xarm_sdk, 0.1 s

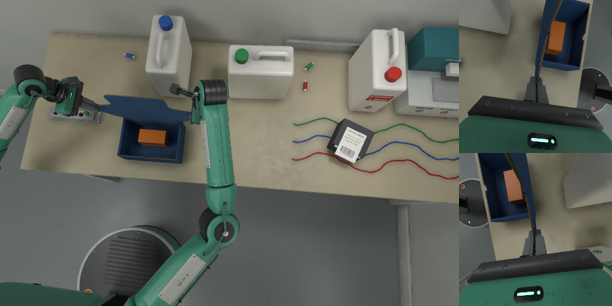R 747 -341 992, -2 37 -93, 100 6 1, 3. L 731 -6 988, 2 -44 -90, -100 -5 0, 2. Base. Camera 454 -518 1883, 20 4 -98, 13 -99 -2
right.set_servo_cartesian([746.9, -341.1, 991.8, 179.7, -22.0, 93.3])
right.set_gripper_position(20)
left.set_servo_cartesian([731.0, -6.3, 988.1, -179.8, -26.3, -87.2])
left.set_gripper_position(16)
base.move(0.0, 0.0, 0.0)

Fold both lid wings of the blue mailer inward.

right.set_servo_cartesian([745.2, -340.9, 991.8, 179.7, -22.0, 92.1])
right.set_gripper_position(38)
left.set_servo_cartesian([729.4, -6.8, 988.4, -179.8, -26.3, -86.0])
left.set_gripper_position(6)
base.move(-0.1, 0.2, 0.0)
